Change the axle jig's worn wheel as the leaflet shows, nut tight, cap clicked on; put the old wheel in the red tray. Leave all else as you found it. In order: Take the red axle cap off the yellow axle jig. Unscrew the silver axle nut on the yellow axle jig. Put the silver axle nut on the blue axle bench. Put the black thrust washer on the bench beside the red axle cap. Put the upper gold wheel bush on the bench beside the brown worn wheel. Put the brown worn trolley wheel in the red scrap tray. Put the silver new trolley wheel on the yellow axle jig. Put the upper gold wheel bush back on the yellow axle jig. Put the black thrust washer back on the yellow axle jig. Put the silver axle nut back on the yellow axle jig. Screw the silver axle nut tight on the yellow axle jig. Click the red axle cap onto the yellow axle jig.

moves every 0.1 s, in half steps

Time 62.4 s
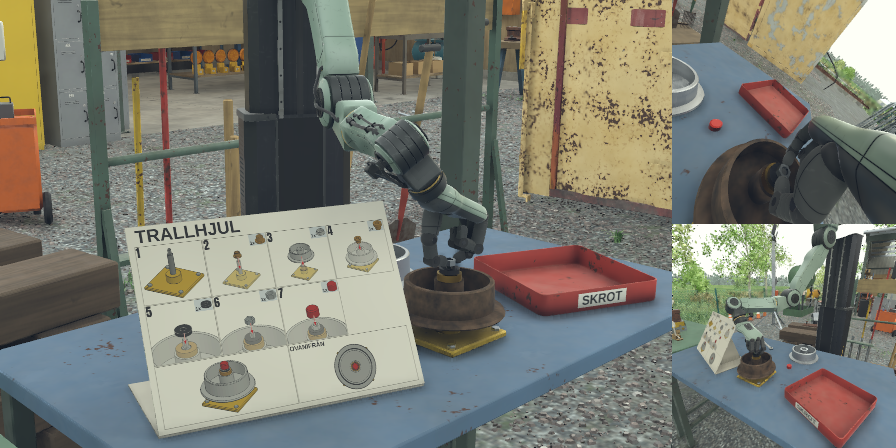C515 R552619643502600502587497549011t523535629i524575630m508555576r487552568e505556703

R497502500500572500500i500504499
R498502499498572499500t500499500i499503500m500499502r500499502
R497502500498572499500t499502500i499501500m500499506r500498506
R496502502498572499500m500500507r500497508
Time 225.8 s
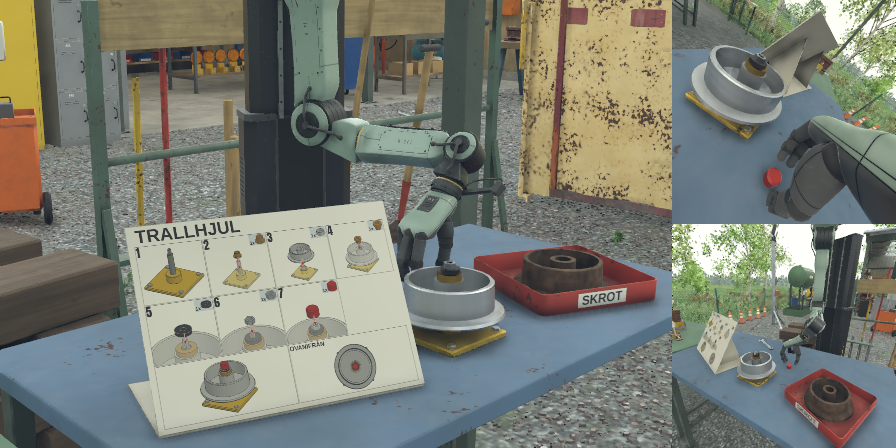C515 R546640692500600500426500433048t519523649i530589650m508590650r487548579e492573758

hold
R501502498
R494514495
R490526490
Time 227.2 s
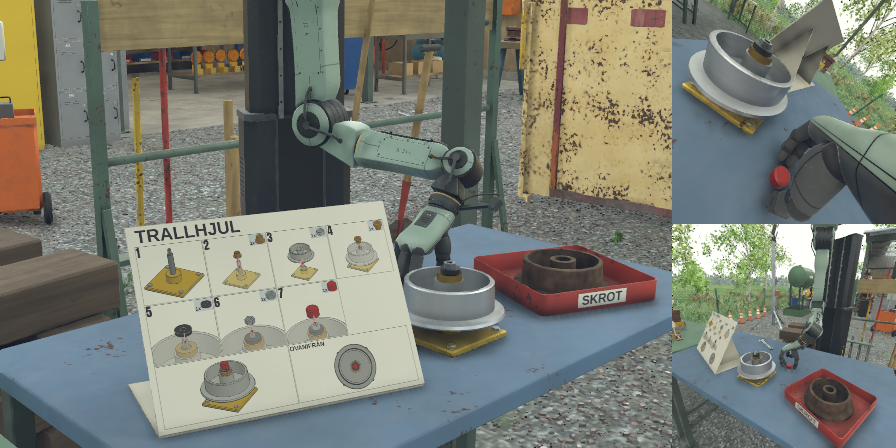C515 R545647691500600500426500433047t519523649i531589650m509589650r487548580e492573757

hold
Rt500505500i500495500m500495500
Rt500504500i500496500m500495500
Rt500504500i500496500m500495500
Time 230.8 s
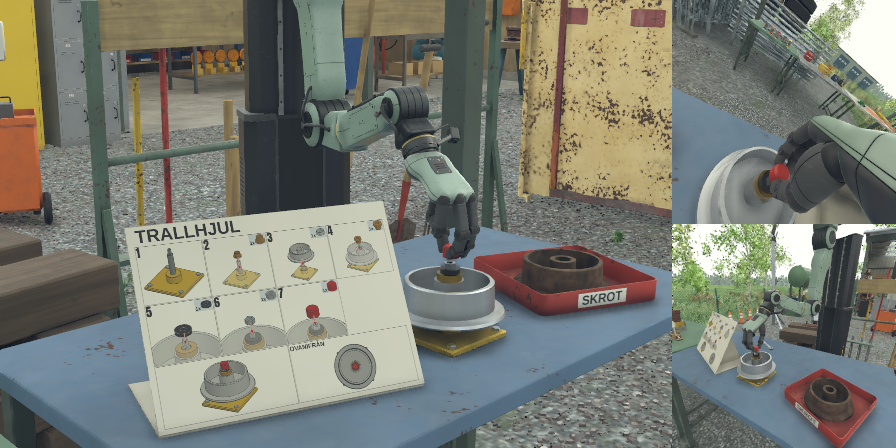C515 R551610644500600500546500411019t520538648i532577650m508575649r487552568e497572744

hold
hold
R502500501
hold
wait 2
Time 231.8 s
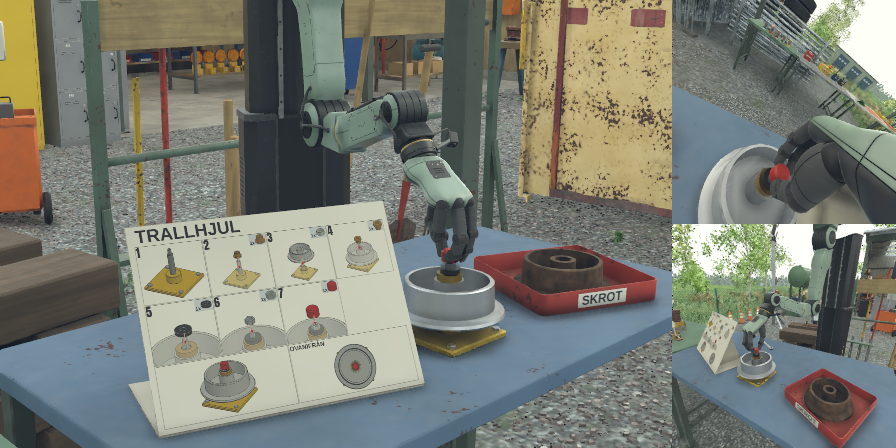C515 R550613644500600500546500411019t521538648i532577650m507575649r487552568e496572745

R500514500
R500512500
R500508500
hold
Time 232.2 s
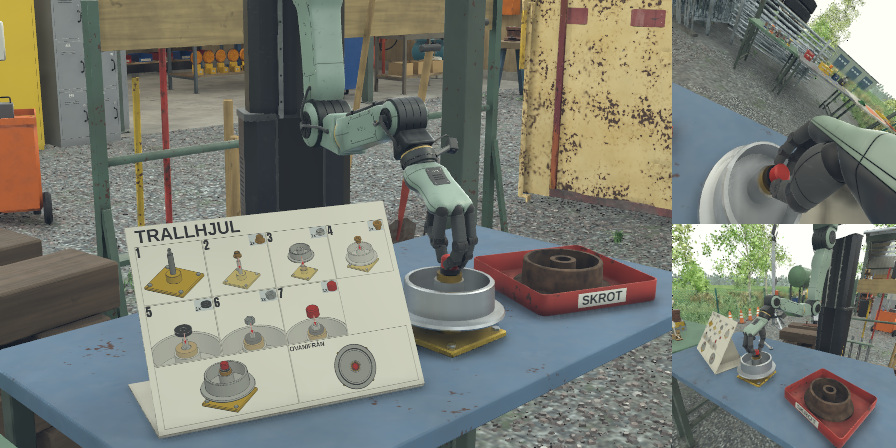C515 R550615644500600500546500411019t521538648i532577650m507575649r487552568e496572746

hold
R500508500
R500514500
R500516500
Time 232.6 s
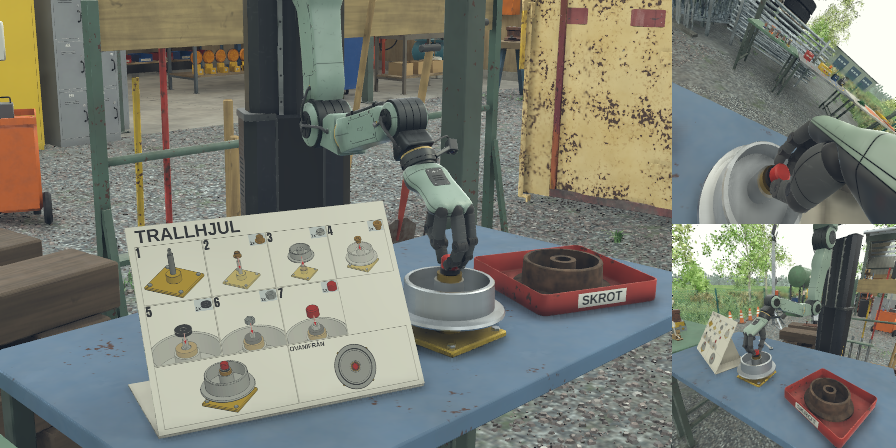C515 R550616644500600499546499411019t521538648i532577649m507574649r487552568e496572746

R500518500
hold
hold
R500512500
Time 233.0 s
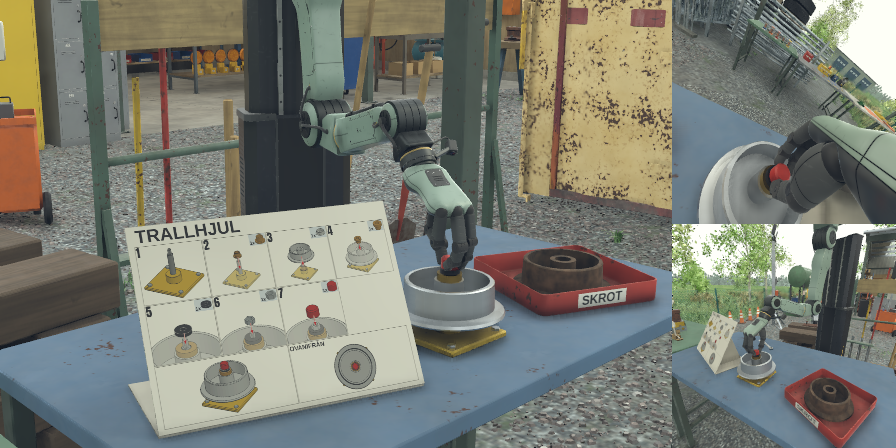C515 R550616644501600499546499411019t521538648i532576649m507574649r487552568e496572746

R499506502
R500502500
R500498500
R500496500
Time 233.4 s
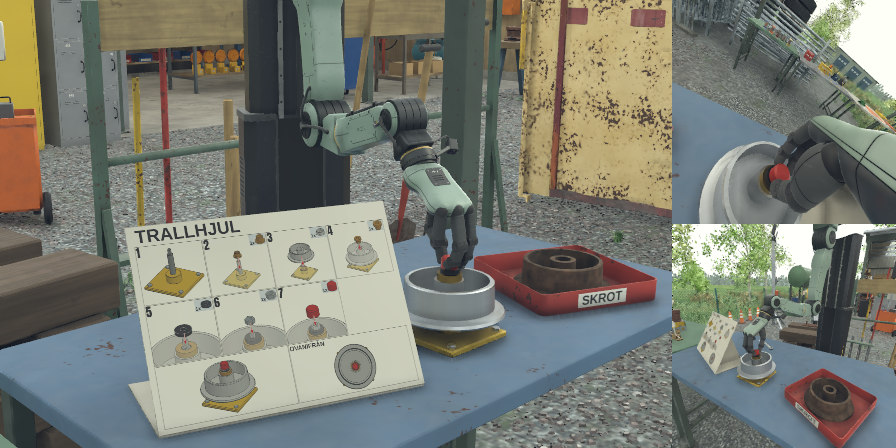C515 R550616644500600500546500411019t521538648i532577649m507574649r487552568e496572746

R500494500
hold
Rt502535485i496479492
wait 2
R500498500t501519494i497490497m500491496
R500500500t501500500i500500501m500499500
Rt500499500i500501500m500501500
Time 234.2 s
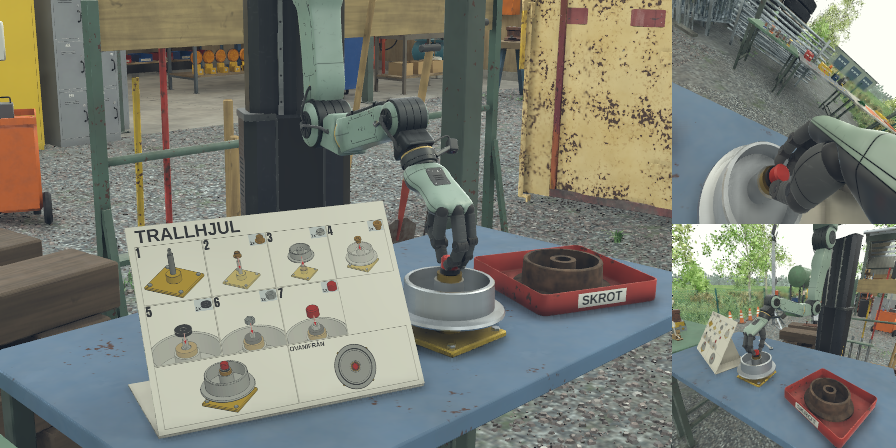C515 R550615644500600499546499411022t521535649i532578650m507575649r487552568e496572746

hold
Rt500500499i500500499m500501499
Ri500501500m500501500
R499500502t500496500i500505500m500505500r500500501
R499496502t499491500i499510500m501510500r500498505
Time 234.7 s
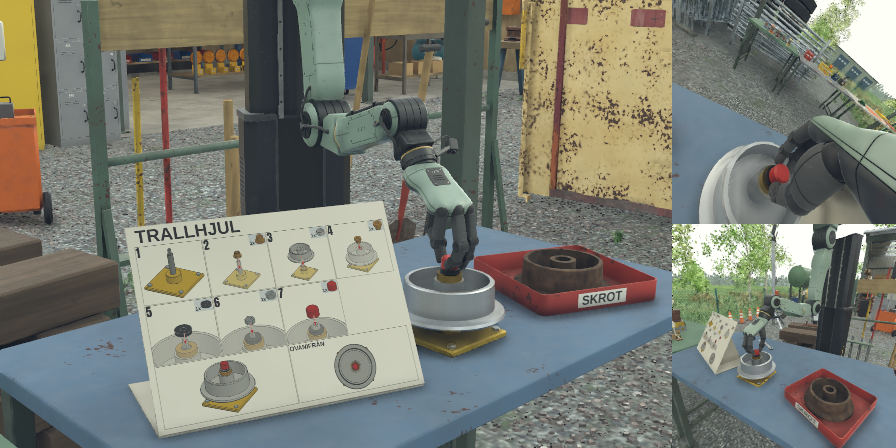C515 R550615644500600500546500411026t521534648i532580650m507578649r487552568e496572746

R499480502t499488500i499512500m501514500r500497508
R498460503t499489500i499511500m501512500r500497508
R488444523t500490500i500510500m500510500r500499506
R476438549t500490500i500510500m500509500r500500504
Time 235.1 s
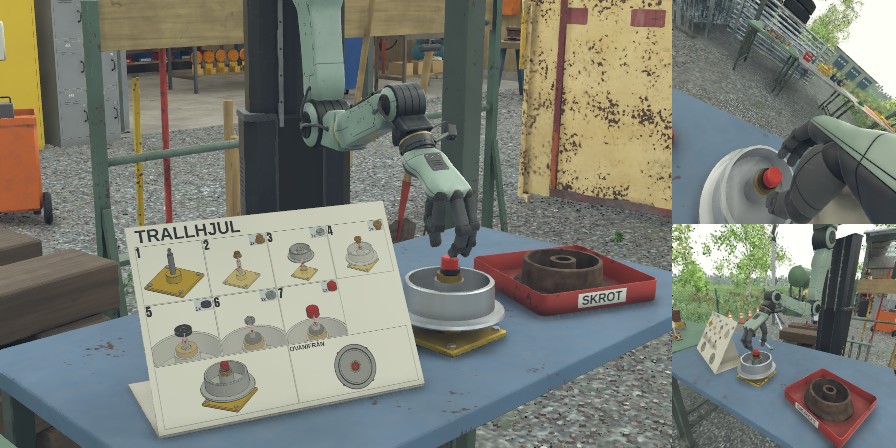C515 R549607646500600499546499411055t520520648i531595650m508593649r487548577e496572747

R466438569t500491500m500507500r500500502
R460440580i500503500
R460446580
R464452571504500501500
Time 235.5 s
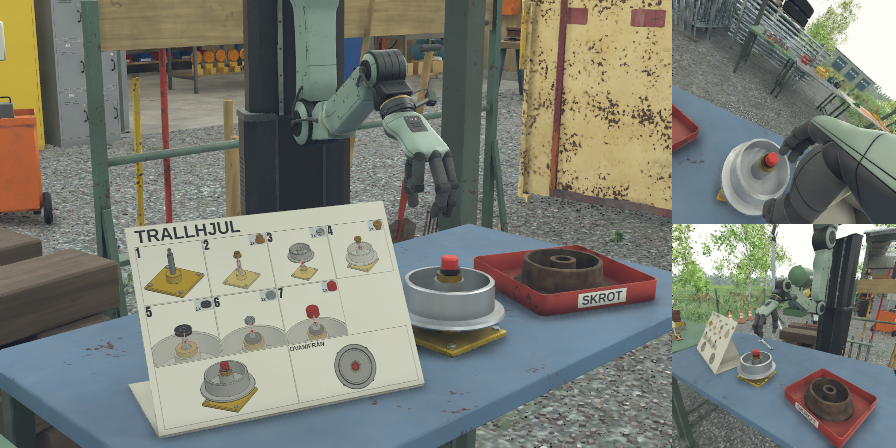C515 R541594662501600498546498411070t520512648i531601650m508600649r487549579e490573759

R473464552
R482476534
R490488517
hold
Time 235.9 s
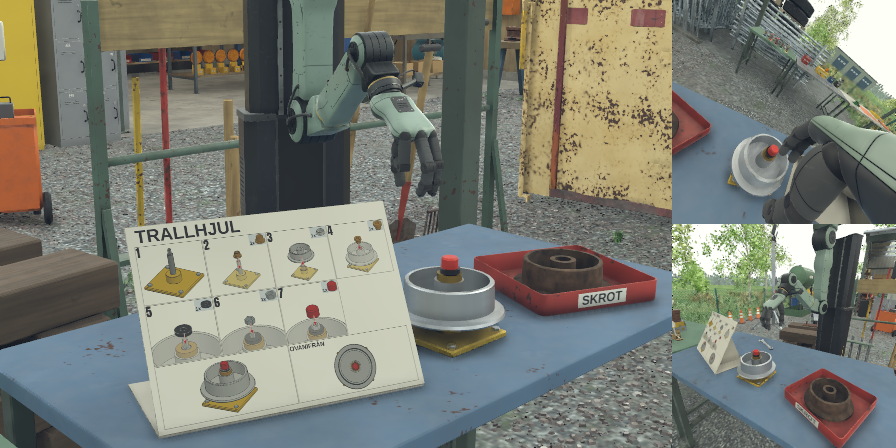C515 R536588671501600500546500411070t520511648i531601650m508600649r487549579e488573764

hold
hold
hold
hold
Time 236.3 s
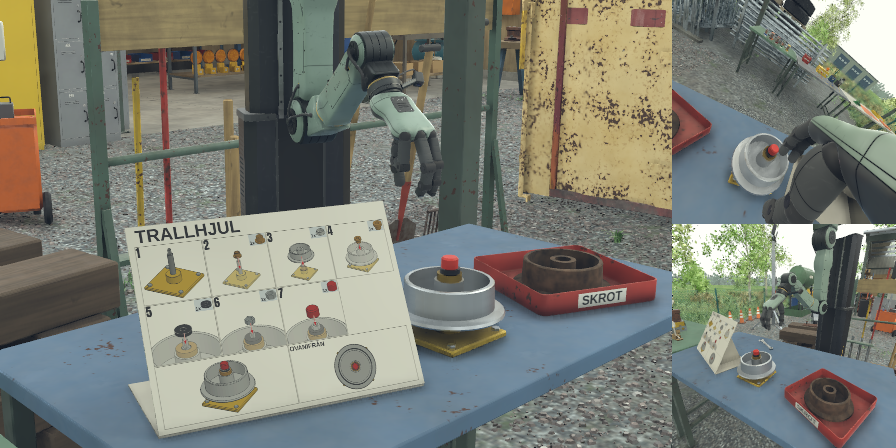C515 R536588671500600500546500411070t520511648i531601650m508600649r487549579e488573763

hold
hold
hold
hold
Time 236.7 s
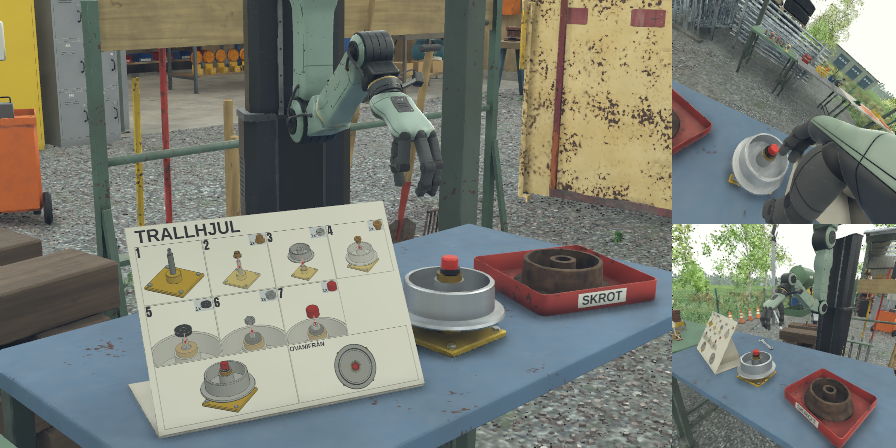C515 R536588671500600501546500411070t520511648i531601650m508600649r487549579e488573763

hold
hold
hold
hold
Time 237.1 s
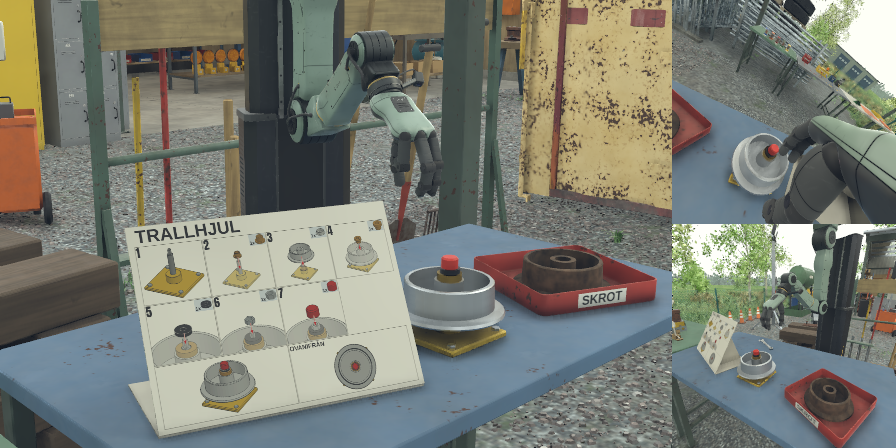C515 R536588671500600501546500411070t520511648i531601650m508600649r487549579e488573763

done
